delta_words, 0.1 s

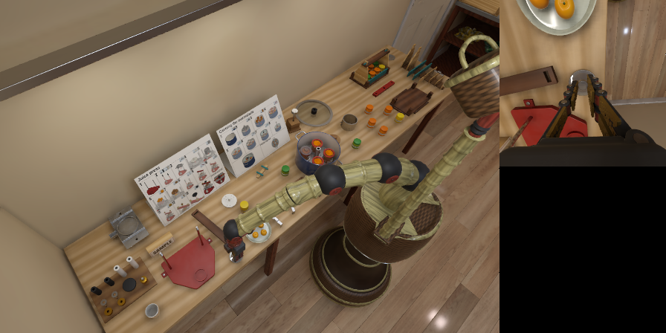R -60 1400 485, 0 100 0, 63 0 -78, 19. Base. Camera 1435, 0 82 57, 100 0 0

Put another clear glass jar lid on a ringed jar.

R up 41 close 19 B500500500
